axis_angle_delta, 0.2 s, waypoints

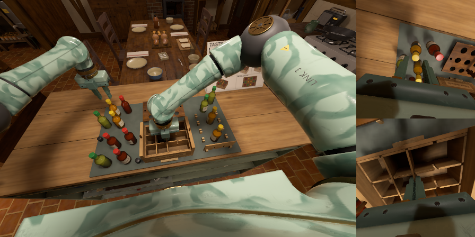R 359 3 78, -1 0 -100, 0 -100 0, 3. L 582 272 165, -1 1 -100, 0 -100 -1, 34. Base. Camera 110 -11 573, 57 -9 -82, -16 -99 0

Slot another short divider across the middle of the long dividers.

right position: 0.0 0.0 0.0; rotation: 0.55 0.45 -0.70 0.1; gripper: 1.8
left position: 0.0 0.0 0.0
base: 0.0 0.0 0.0
